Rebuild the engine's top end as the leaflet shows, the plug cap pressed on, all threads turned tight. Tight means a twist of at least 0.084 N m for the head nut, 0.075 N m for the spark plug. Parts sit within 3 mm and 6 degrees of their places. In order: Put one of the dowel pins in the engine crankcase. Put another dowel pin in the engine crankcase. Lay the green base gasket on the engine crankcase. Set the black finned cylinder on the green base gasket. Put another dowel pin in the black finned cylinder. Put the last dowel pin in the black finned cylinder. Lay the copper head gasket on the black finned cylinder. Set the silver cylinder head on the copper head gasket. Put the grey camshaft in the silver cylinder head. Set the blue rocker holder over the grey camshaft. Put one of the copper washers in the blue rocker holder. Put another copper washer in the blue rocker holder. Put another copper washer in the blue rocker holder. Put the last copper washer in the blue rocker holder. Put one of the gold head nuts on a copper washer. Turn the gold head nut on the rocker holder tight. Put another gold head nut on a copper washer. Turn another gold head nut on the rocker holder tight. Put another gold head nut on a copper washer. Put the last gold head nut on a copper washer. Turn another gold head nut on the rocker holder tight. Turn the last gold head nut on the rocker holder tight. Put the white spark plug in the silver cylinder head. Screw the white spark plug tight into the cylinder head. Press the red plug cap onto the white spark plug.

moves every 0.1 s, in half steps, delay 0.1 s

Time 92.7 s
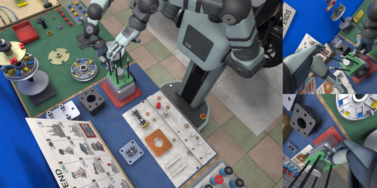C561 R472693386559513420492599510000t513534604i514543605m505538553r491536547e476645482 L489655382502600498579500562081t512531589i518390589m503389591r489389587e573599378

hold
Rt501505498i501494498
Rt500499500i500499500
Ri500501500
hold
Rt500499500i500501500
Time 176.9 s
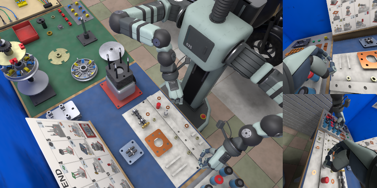C561 R544691351523597500518496402000t515531591i515547592m506537556r492535550e482651419 L561695290455586522542500591000t515471590i516454592m505464557r492465551e659661318

R464482548503518469500e462534575 L447484561500512500500
R463484550501518468500e466536583 L434480575500514500500
R466484549501520468500e473536584 L428476580500516500500
R466486549501520468500e479538585 L428478580500516500500
R466486549498520468500 L428478580500516500500
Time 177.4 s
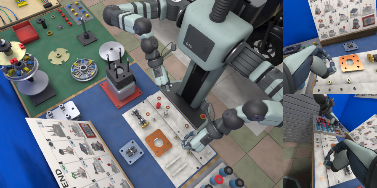C561 R535686363550586495498495400000t515531591i515547592m506537556r492535550e473660440 L545691307458587527553499585000t515471590i516454592m505464557r492465551e648649312

R467484550498520468500 L427476578500516500500
R466486552498520468500 L426476579499518502500
R462486554498520468500 L428478580499518502500
R456484562497520470500e520500629 L429478579500516500500
R449484572498520473500e535480643 L429478579500516500500
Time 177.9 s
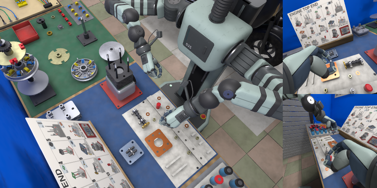C561 R526682376571568481478497403000t515531591i515547592m506537556r492535550e471668467 L526685328463587533566500575000t515471590i516454592m505464557r492465551e625633309

R441484581498520480500e550474642 L429478579500516500500
R437482586498518487500e566472631 L430478577500516500500e408470521
R432482585500516493500 L430478577502516501500e412476526
R428484580501514498500 L430480577502516501500e415478533
R419482568500516500500 L430478577499516502500e416480538
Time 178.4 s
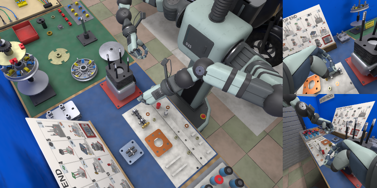C561 R509677398575557468461499408000t515531591i515547592m506537556r492535550e486661504 L506680350469587539576499565000t515471590i516454592m505464557r492465551e601623314

R411480554500520500500 L432478573499514502500e421484541
R405482529500524500500 L445484560500512500500
R405484506500528500500 L460488543502510501500
R420488482502528501500 L479492523
R438494463502528501500
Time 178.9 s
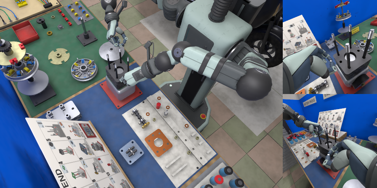C561 R484673407567557452442499418000t515531591i515547592m506537556r492535550e496657514 L491676366473587542583499556000t515471590i516454592m505464557r492465551e582619324

R458500449500528500500
R473504444500526500500
R481506446499524502500
R486506454499520502500
R493504473500512500500t501503499i501496498
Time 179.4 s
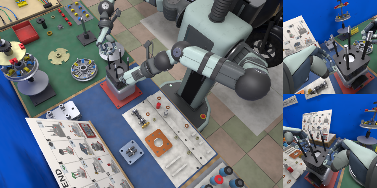C561 R473674393554557438425499434000t515531591i515547592m506537556r492535550e488660505 L491676366473587542583499556000t515471590i516454592m505464557r492465551e582619325

hold
hold
R504498500
hold
L503498499
R504498498
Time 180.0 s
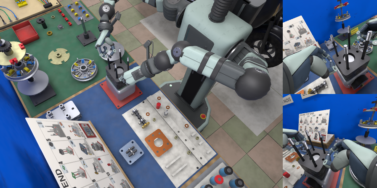C561 R472674391552557436423499437000t515530591i516547592m506537556r492535550e486661503 L491676366473587542583499556000t515471590i516454592m505464557r492465551e582619325

R506498494 L505498499
hold
L504498498
hold
hold
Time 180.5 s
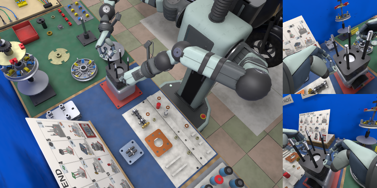C561 R473674390552557436423500436000t515530591i516547592m506537556r492535550e485661502 L491675366473587542583499556000t515471590i516454592m505464557r492465551e582618325

R513504487 L492506514
R523510474501500503500 L482512526
R521516477 L482518526497502501500
R513518487 L490520517
R509518494 L498518508
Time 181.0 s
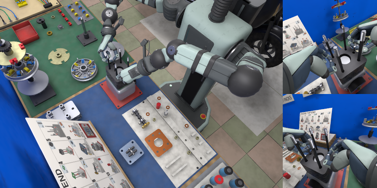C561 R475677386551558436423499437000t515530591i516547592m506537556r492535550e483662499 L488679370473587541584500555000t515471590i516454592m505464557r492465551e577619327

R507514497 L503514502
hold
L503502499
hold
hold
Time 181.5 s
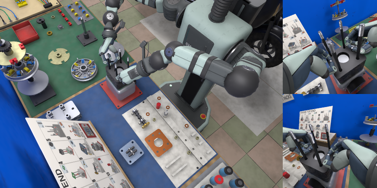C561 R476679385551558436423499436000t515530591i516547592m506537556r492535550e483662499 L487681371473587541584500555000t515471590i516454592m505464557r492465551e575620328

hold
hold
R502502501 L503500499
R502506501 L503502499
L503502499
hold
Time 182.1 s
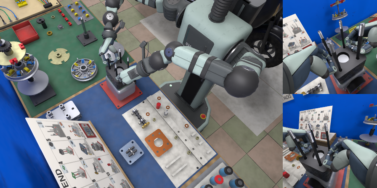C561 R476680385551558436423499436000t515530591i516547592m506537556r492535550e483663499 L487681371473587541584500555000t515471590i516454592m505464557r492465551e575620328

L503500499
hold
hold
hold
R504498500
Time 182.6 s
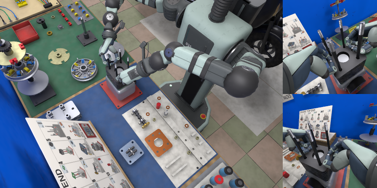C561 R476680385551558436423499436000t515530591i516547592m506537556r492535550e483663500 L487682371473587541584500555000t515471590i516454592m505464557r492465551e575620328

hold
hold
hold
Rt500501499i500498499 Lt499499499i500501499
Rt501500500i500499500 Lt500499500i500501500
Rt500499500i500501500 Lt500501500i500499500
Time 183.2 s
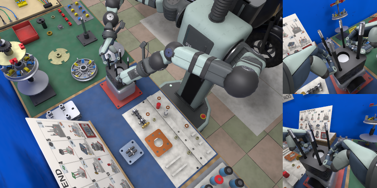C561 R476680385551558436423499436000t515530591i516547592m506537556r492535550e483663500 L487682371473587541584500555000t514472590i516454592m505464557r492465551e575620328

Li500499500
Rt500499500i500502500 Lt500502500i500498500
Rt500499500
Rt500495500i500505500 Lt500505500i499495500
Ri499505500m500499503r500499503 Li499494499m500500502r500501502
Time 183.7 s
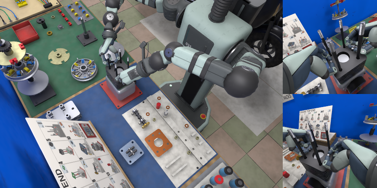C561 R476680385551558436423499436003t515528591i516549592m506537556r492535550e483663500 L487682371473587541584500555003t514473590i515452592m505464557r492465551e575620328

Rt499497499i499504499m500500505r500499504 Lt500503500r500501503
Rr500499504 Lt501500500r500501504
R500490504m499500504r500500503 L507492497t500498500i500499500m500500504
R494476510r500500502 L511478490
R488468521 L519470481m500500502
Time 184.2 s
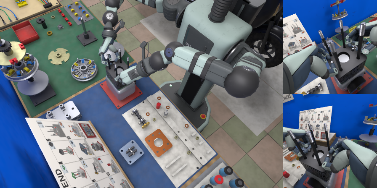C561 R475679386551558436423499436008t514525590i515554591m505537561r492534554e484662500 L488681370473587541584500555008t515476590i515446591m505464561r492467555e576620327

R481470531 L526470469m500500501
R477476538 L532476463
R476480537 L534482460e540506473
R481486528 L535496458497498498500e537510473
R493492512 L537516455494498494500
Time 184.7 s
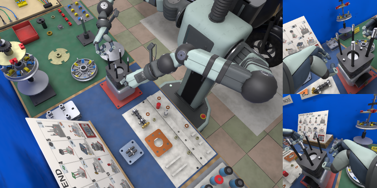C561 R469673395551558436423499437008t514525590i515554591m505536562r492534555e487660505 L494675361473587541583500555008t514475590i515446591m505464562r492467555e585619323

L544534450489498491500
R503498499 L552546441486498489500
L558550435484498488500
L559552433484498488500
L559552433483498490500
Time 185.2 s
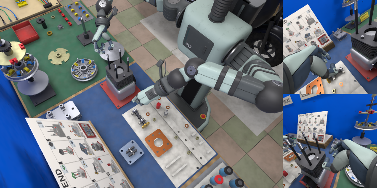C561 R469672395551558436423499436008t514525590i515554591m505536562r492534555e488659505 L507686346480593530582499557008t514475590i515446591m505464562r492467555e595621317

L558552435483498490500e536528475
L558552435484498488500
L558554435484498488500
L558554435484498488500
L558552435484498488500
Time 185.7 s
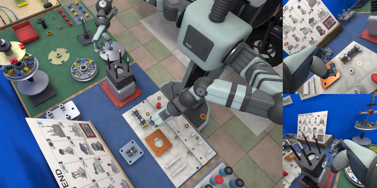C561 R469672395551558436423499436008t514525590i515554591m505536562r492534555e488659506 L523701327490598515581500558008t514475590i515446591m505464562r492467555e606628311

L552546441486498489500
L542538453488498493500
L528524470491498495500
hold
L503500499
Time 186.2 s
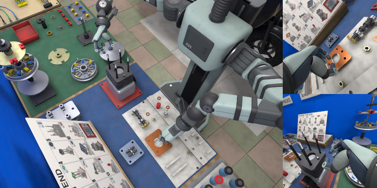C561 R469672395551558436423499436008t514525590i515554591m505536562r492534555e488659505 L533711314497600504580500560008t514475590i515446591m505464562r492467555e613634308

hold
hold
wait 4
Rt500500502i499501502
Rt500495507i498508509
Rt500484513i497521513
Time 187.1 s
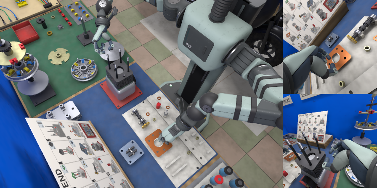C561 R469672395551558436423499436009t514524591i514555593m505536562r492534555e488659505 L533711315497600504580500560008t514475590i515446591m505464562r492467555e613634308

Rt501471512i498529510
Rt499473507i500524503
Rt498480500
Ri501505499
hold
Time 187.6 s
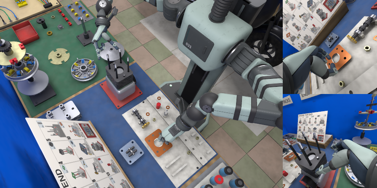C561 R469672395551558436423499436057t513492604i512586605m505537562r492534555e488659505 L533711315497600504580500560008t514475590i515446591m505464562r492467555e613634308

hold
hold
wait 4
L502502501t500501500i500499500
L502520501t499504500i499496500
L502538501t499508500i499492500e489526491
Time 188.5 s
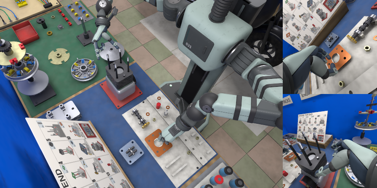C561 R469672395551558436423499436061t513489603i513589604m505537562r492534555e488659505 L533711315497600504580500560008t514476590i515445591m505464562r492467555e613634308

L500542500t499508501
L499534502t500505500
L502528501i500498500
L502522501
L503512502
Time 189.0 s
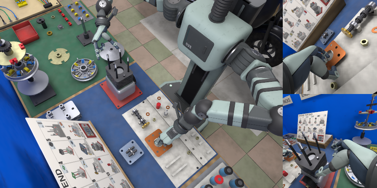C561 R469672395551558436423499436061t513489603i513589604m505537562r492534555e488659505 L533721315497600504580500560020t514484590i514438591m505464562r492467555e610639306

hold
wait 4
Lt500497500i500503500
Lt500495500i500505500
hold
Li501505500
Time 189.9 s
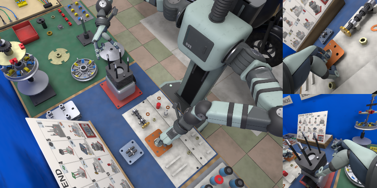C561 R469672395551558436423499436061t513489603i513589604m505537562r492534555e488659505 L533722315497600504580500560017t514481590i514440591m505464562r492467555e610640306

Li501505500
Lt501498500i501505500
Lt501498500i501505500
Lt500500499i500501499
Lt500498499i500503498m500500499r500500499
Lt500495498i500505497m500500497r500500497
